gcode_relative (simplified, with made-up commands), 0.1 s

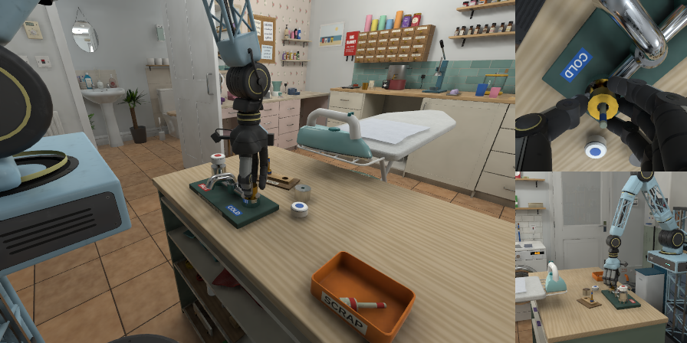R 504 19 80, 0 0 -100, 78 62 0, 34, tips 0 -27 176, 30 16 176, 0 30 179, -30 18 176. Camera 130 -455 386, 59 70 -40, 76 -65 -1

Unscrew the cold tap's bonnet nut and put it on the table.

G91 G1 X0.0 Y-0.7 Z0.0 A0.4 B-0.1 C11.5 S19.4
